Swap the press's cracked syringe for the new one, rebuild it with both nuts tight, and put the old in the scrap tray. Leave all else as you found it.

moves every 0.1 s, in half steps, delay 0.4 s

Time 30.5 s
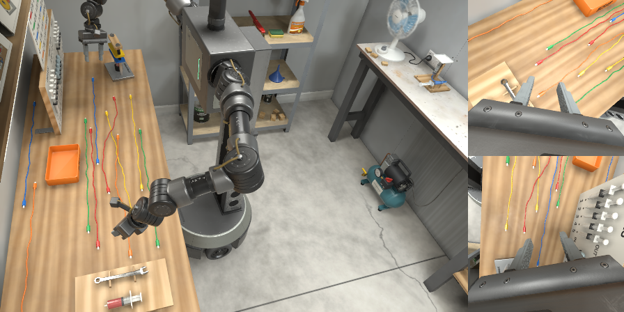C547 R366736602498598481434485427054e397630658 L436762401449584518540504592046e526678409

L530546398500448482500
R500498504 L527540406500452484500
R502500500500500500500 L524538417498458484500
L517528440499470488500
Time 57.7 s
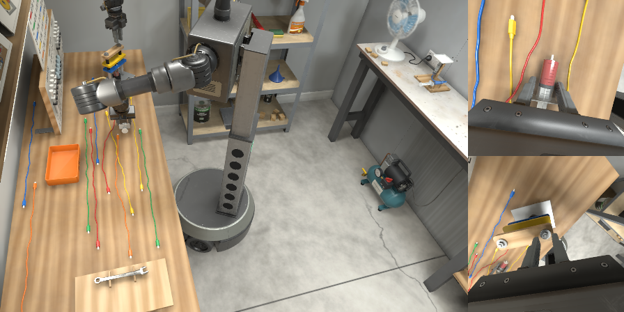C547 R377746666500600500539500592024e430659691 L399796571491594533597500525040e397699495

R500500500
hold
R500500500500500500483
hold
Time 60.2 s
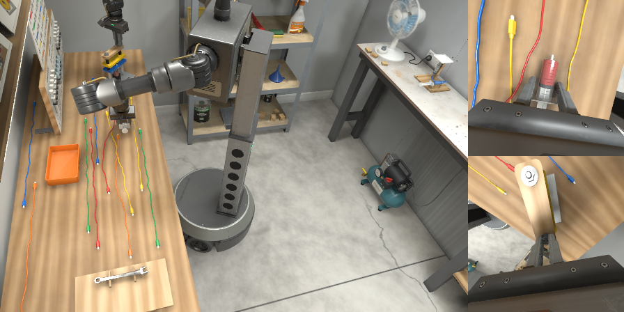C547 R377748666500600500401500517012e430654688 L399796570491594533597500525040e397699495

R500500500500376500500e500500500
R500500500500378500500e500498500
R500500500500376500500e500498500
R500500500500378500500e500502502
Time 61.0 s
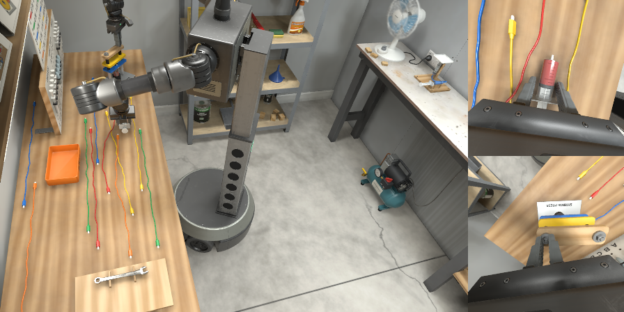C547 R377748666500600500501500400012e430654688 L399796571491594533597500525040e397699495

R500500500500378500500e500500500
R500500500500378500500e500504502
R500500500500384500500
R500500500500392500500
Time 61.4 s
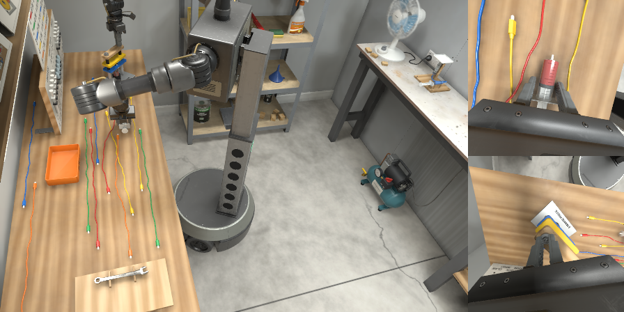C547 R377748666500600500578500437012e430654689 L399796571491594533597500525040e397699495

R500500500502414500500
R500500500502436500510
R500500500500464500508
hold
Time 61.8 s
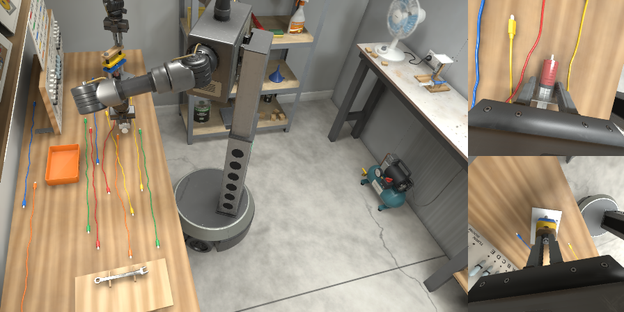C547 R377748666500600499600500506012e431653688 L399797571491594533597500525040e397699495

hold
R500498500500506500500
R500498500500536500500
R500500500500572500500
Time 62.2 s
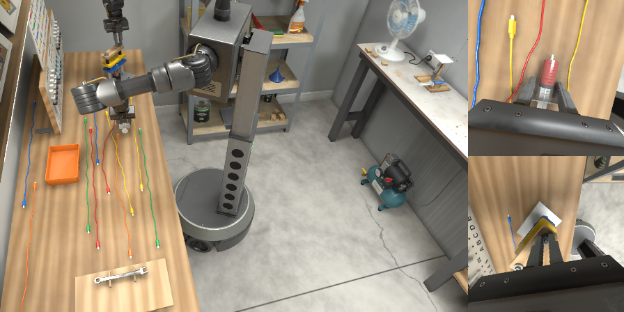C547 R377748666500600499585500552021e431651687 L399796570491594533597500525040e397699495

R500500502500600500500
R500500502500616500500
R500500500500624500500
R502500500500626500500
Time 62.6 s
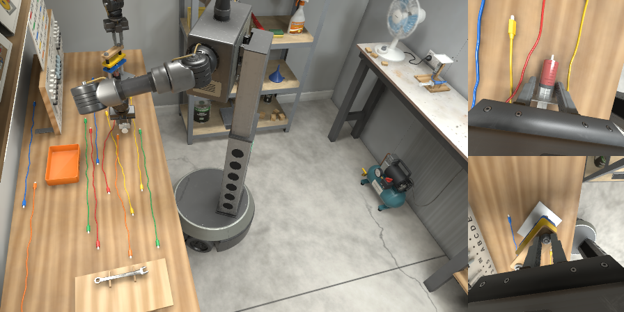C547 R377748666500600499593500538020e431652688 L399796570491594533597500525040e397699495

R500500500500626500500
R500500500500626500500e498514504
R500500500500624500500e500502500
R500500500500626500500e500500500
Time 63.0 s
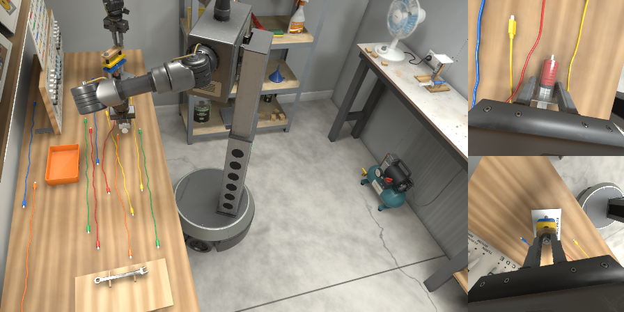C547 R377748666500600500591500457020e430657690 L399796571491594533597500525040e397699495

R502500500500626500500e500500500
R502500500500626500500e498498496
R500500500500624500500e500498498
R500500500500626500500e500498498
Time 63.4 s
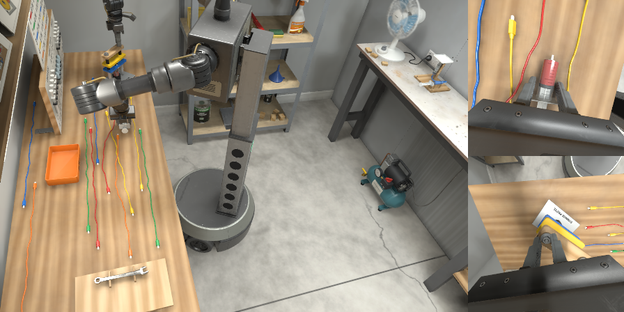C547 R377748666500600500524500403020e430659691 L399797571491594533597500525040e397699495

R500500500500626500500
R502500500500624500500e500500500
R500500500500624500500e502494500
R500498500500626500500e500496498
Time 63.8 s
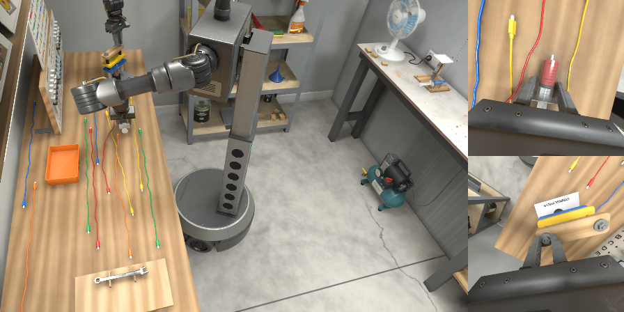C547 R377748666500600500439500421020e430659691 L399796571491594533597500525040e397699495

R502500500500626500500e500500500
R500500500500624500500e502502504
R500500500500626500500e500500500
R500500500500626500500e500498498
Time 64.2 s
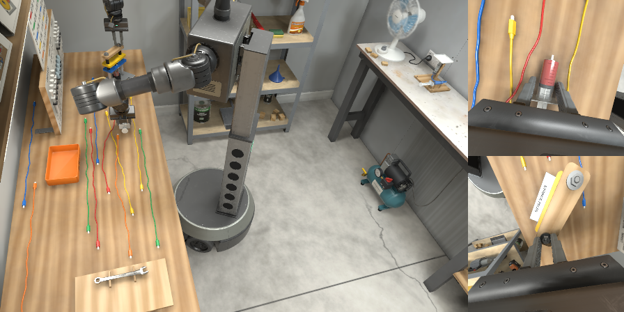C547 R377748666500600500400500498020e430659691 L399796571491594533597500525040e397699495

R500500500500626500500e500500500
R502500500500618500500e500500500
R500500500500576500500
hold
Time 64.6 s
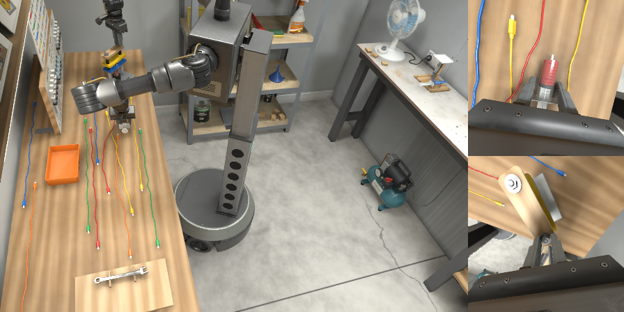C547 R377748666500600500436500577020e430659691 L399796571491594533597500525040e397699495

hold
hold
hold
R502498500
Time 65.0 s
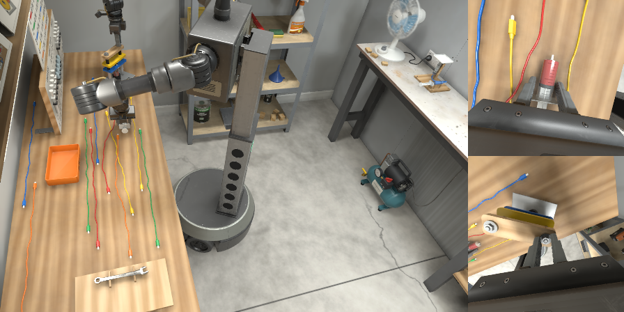C547 R377748666500600500498500600020e430660691 L399796571491594533597500525040e397699495

hold
R502498500
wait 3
R500500498500500500488
hold
R500500500
hold
R500500500500496500500e502494500
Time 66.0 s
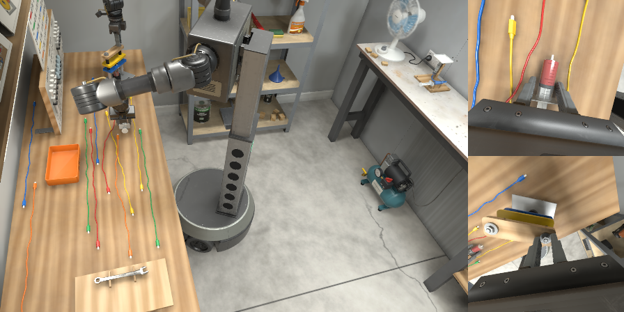C547 R377748666500600500497500600020e430659691 L399796571491594533597500525040e397699495

R500500500500472500495e502490498
R500500500500440500500
R500500500500410500500
R500500500500388500500e503472488
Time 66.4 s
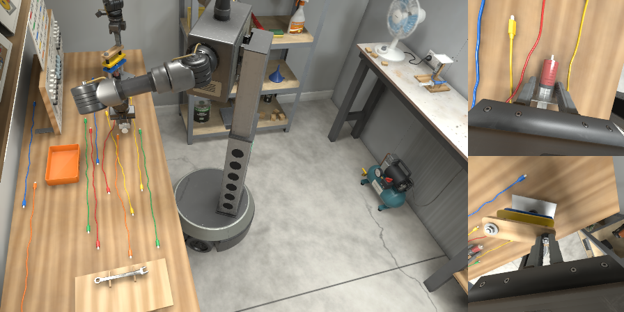C547 R377748666500600500497500600012e430659691 L399796571491594533597500525040e397699495

R500500500500378500500
R500500498500378500500e501484492
R500500498500378500500e500500500
R500500498502376500500e498508502
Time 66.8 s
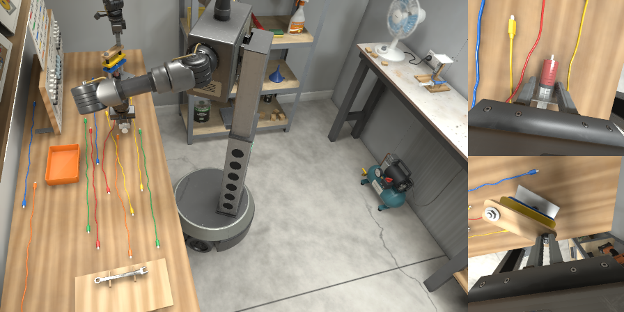C547 R377748666500600500451500587012e430655689 L399796571491594533597500525040e397699495

R500500498502376500500
R500500498500378500500e500498500
R502500498500376500500e500500500
R502500500500378500500e500500500
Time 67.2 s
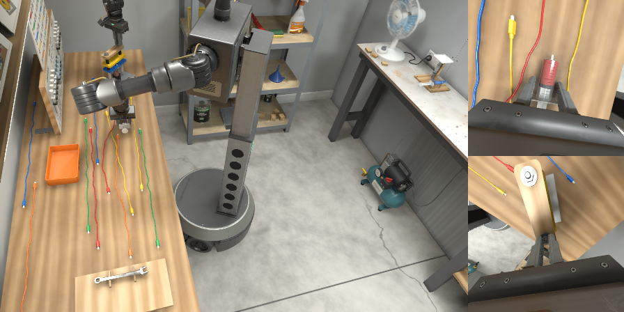C547 R377748666500600500402500518012e430654688 L399797571491594533597500525040e397699495

R502500500500376500500e500502502
R502500500500378500500e498506502
R502500498502378500500
R502500500502376500500e498500498
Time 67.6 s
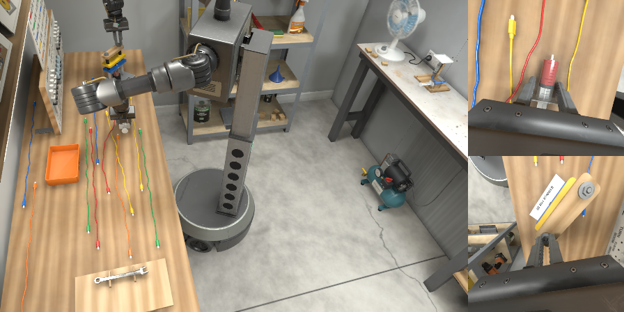C547 R377748666500600500423500436012e431653688 L399797571491594533597500525040e397699495

R502500500502376498500e498504500
R502500500500376498500e498504500
R502500500500376498500e500502500
R502500500500376500500e500500500
